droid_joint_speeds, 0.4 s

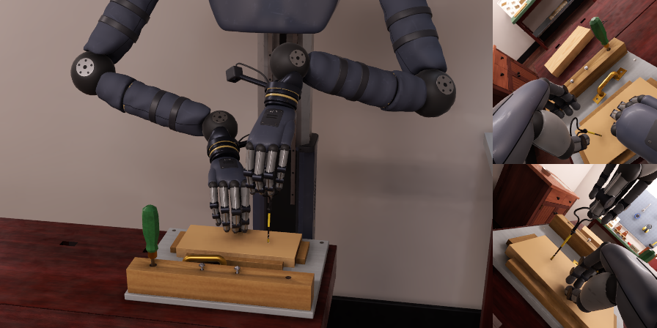R joints 30 29 -89 102 -31 -58 87, 432 -1 37, 36 14 -92, 87 32 39, 1, tips 15 39 123, 21 55 125, 4 55 125, -12 56 122, -27 58 110. L joints 27 23 -54 114 10 -86 51, 465 46 143, -3 -2 -100, -99 15 2, 39, tips 15 -20 124, 21 -74 125, 4 -73 125, -13 -76 122, -28 -77 109. Torso joints 916. Base. Camera 1688 273 652, -91 -19 -36, -20 98 -1

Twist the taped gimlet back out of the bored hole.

[0.00, 0.00, 0.00, 0.00, 0.00, 0.00, 0.00, 0.80, -0.002, 0.001, 0.000, 0.000, 0.000, 0.000, 0.000, 0.000, 0.000, 0.000, 0.000, 0.000, 0.000, 0.000, 0.000, 0.35, 0.48, -0.09, -0.09, 1.44, 0.85, -1.69, 0.70, 0.000, -0.016, 0.000, 0.000, 0.015, 0.000, -0.002, 0.017, 0.000, 0.000, 0.014, 0.000, 0.000, 0.015, 0.001, -0.001, 0.000, 0.000, 0.000]
